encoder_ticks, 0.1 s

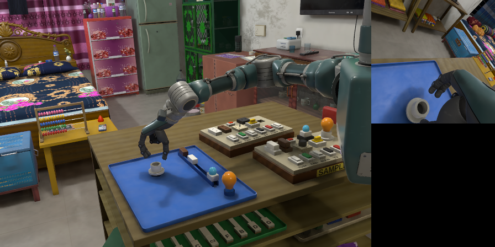R joints 85 48 -92 99 52 -67 66, 627 -170 74, 0 -1 -100, 99 -11 0, 48, tips 15 15 124, 24 78 125, 6 78 125, -10 40 66, -21 39 59. Torso joints 595. Base. Camera 190 749 528, 32 -89 -33, -95 -32 -6
3011,2593,1002,3169,2637,1288,2795,48,15,15,124,24,78,125,6,78,125,-10,40,66,-21,39,59,595,0,0,2048

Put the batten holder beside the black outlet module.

2999,2589,1000,3163,2627,1311,2785,49,15,15,124,23,79,125,6,79,125,-10,40,66,-21,39,58,595,0,0,2048
